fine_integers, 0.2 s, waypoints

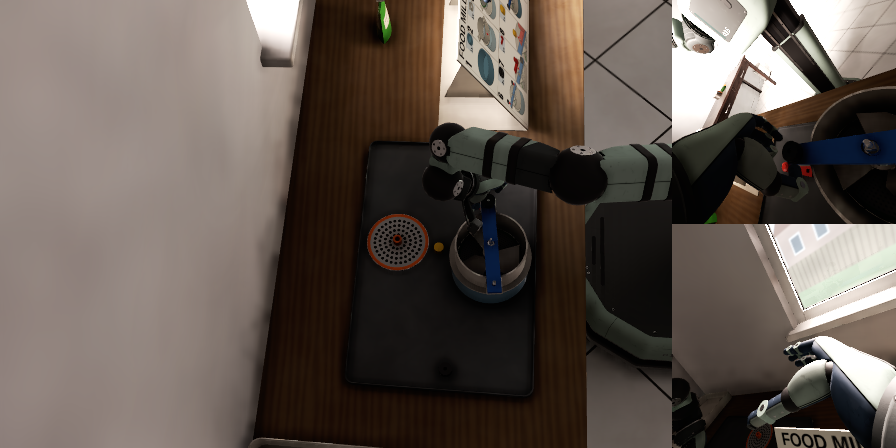R 554 -108 1154, 13 97 -20, 99 -12 8, 81, tips 13 -10 103, 18 89 104, 3 90 105, -11 90 102. L 486 199 927, 1 2 -100, 72 69 2, 25, tips 14 -13 90, 13 -65 91, 5 -36 62, -8 -34 55. Base. Camera 494 952 2463, 16 -40 -90, -99 -11 -13
55376,-10802,115411,-14252,-13522,-12538,8060,1252,-1033,10330,1775,8898,10428,330,8962,10528,-1055,8989,10218,48606,19900,92716,-12380,-28865,-275,2499,1362,-1319,9042,1330,-6523,9090,541,-3634,6202,-820,-3367,5535,0,0,0

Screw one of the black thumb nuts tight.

55370,-10795,115419,-14250,-13533,-12546,8060,1251,-1032,10330,1776,8896,10428,329,8961,10529,-1056,8987,10219,48322,19820,91842,-12410,-28802,-162,1699,1362,-1819,9042,1449,-5757,9177,542,-3683,6153,-823,-3391,5515,0,-69,-2
